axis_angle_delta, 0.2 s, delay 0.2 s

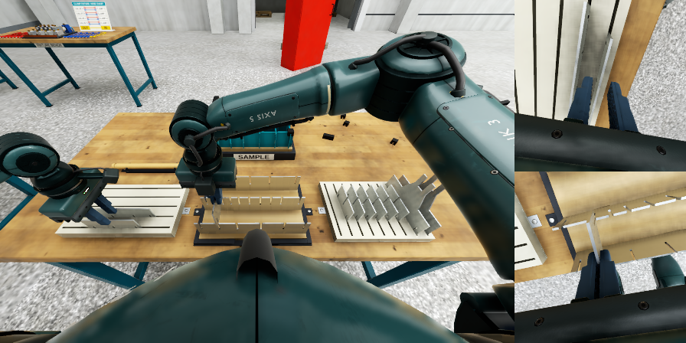R 350 100 139, 0 0 -100, 0 -100 0, 2. L 327 380 99, 0 0 -100, -100 0 0, 20. Base. Head 0 48. Camera 108 0 507, 67 0 -74, 0 -100 0

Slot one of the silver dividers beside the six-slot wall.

right position: 0.0 0.0 -3.4; rotation: 0.89 -0.36 -0.29 0.1; gripper: 0.0
base: 0.0 0.0 0.0
